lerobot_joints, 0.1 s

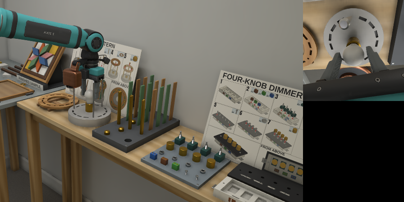R joints 20 4 100 0 76 162, 661 -212 112, 0 0 -100, -3 -100 0, 56. Camera -409 -1043 619, 83 42 -36, 47 -88 7
{"j1.pos": 19.5, "j2.pos": 4.4, "j3.pos": 99.8, "j4.pos": 0.2, "j5.pos": 75.6, "j6.pos": 162.1, "grip.pos": 51}

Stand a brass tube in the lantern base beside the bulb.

{"j1.pos": 19.5, "j2.pos": 4.5, "j3.pos": 99.7, "j4.pos": 0.2, "j5.pos": 75.8, "j6.pos": 140.8, "grip.pos": 51}
